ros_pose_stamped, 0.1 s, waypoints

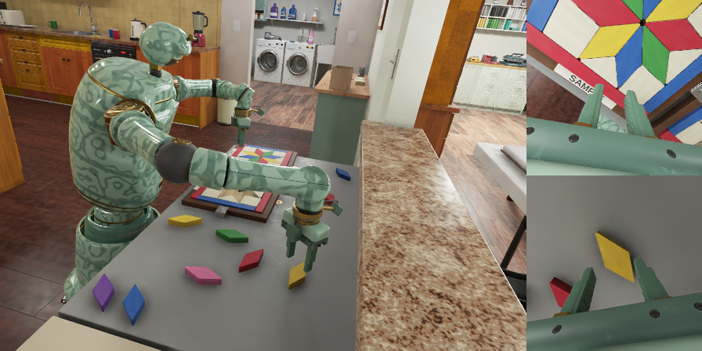R 605 -492 57, -1 1 -100, 57 -82 -1, 53. L 457 237 85, -1 -1 -100, 19 -98 1, 29. Base. Camera 435 -1143 592, 9 90 -43, 99 -6 8
right_pose: {position: {x: 0.6052, y: -0.4916, z: 0.0574}, orientation: {x: -0.954, y: -0.299, z: 0.003, w: 0.004}}
right_gripper: {position: 0.0525}
left_pose: {position: {x: 0.4573, y: 0.2373, z: 0.0854}, orientation: {x: 0.996, y: 0.094, z: -0.003, w: 0.005}}
left_gripper: {position: 0.0292}
base: {forward: 0.0000, left: 0.0000, turn_left: 0.000}

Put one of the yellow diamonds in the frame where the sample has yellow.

right_pose: {position: {x: 0.6067, y: -0.4943, z: 0.0516}, orientation: {x: -0.952, y: -0.305, z: 0.002, w: 0.002}}
left_pose: {position: {x: 0.4574, y: 0.2373, z: 0.0857}, orientation: {x: 0.996, y: 0.094, z: -0.005, w: 0.007}}
base: {forward: -0.0002, left: -0.0002, turn_left: 0.001}
